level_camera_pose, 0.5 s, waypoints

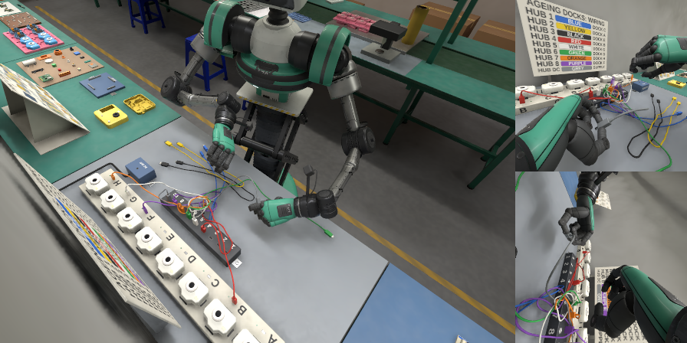R -103 636 574, -51 68 -52, 46 -29 -84, 12, tips 17 28 107, 17 66 107, 6 43 74, -10 40 66, -21 39 60. L 40 721 506, -50 69 53, 83 21 51, 0, tips 18 -36 106, 19 -58 108, 7 -45 63, -10 -42 56, -22 -42 51. Base. Camera 796, 4 74 67, 100 -6 0
R474659393449568448546471416012t500500500i500500500m500500500r500500500l500500500 L510680377450569553583521551000t500500500i500500500m500500500r500500500l500500500 B500500500

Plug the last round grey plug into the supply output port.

R491655396449568448547472416011l501500499 L501675392449531580583543536000t502484490i503517489r499501501
